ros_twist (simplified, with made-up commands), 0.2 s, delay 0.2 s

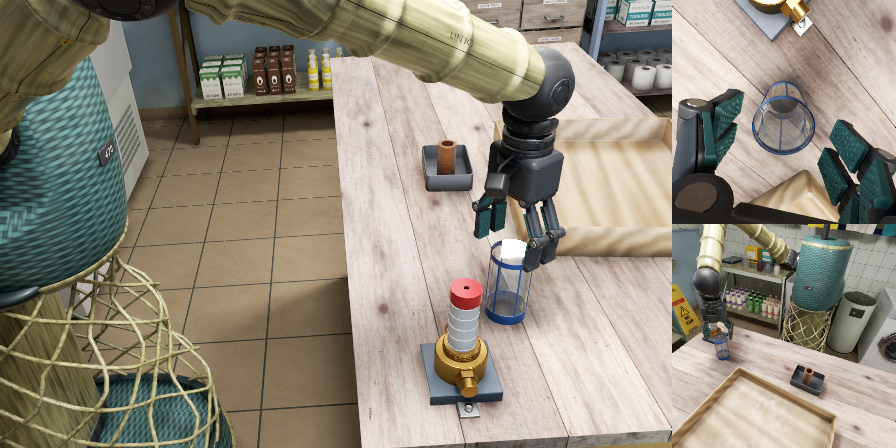R 848 -187 992, -1 -1 -100, -58 82 0, 82. Camera 676 -893 1511, -9 82 -57, 100 7 -5

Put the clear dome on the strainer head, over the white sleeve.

twist: {linear: {x: -0.002, y: 0.000, z: -0.032}, angular: {x: 0.00, y: -0.01, z: 0.01}}
gripper: {position: 0.046}
